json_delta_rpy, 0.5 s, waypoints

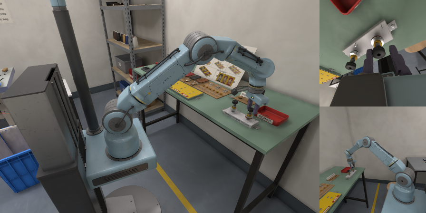R 679 -89 935, 0 0 -100, -19 -98 0, 35. Base. Camera 24 -607 1386, 29 81 -52, 93 -36 -3

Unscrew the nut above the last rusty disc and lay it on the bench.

{"arm": {"position": {"x": -0.4, "y": 0.1, "z": -0.3}, "rotation": {"roll": 0.0, "pitch": 0.0, "yaw": 0.1}, "grip": 0.26}, "base": {"forward": 0.1, "left": 0.0, "turn_left": 0.0}}
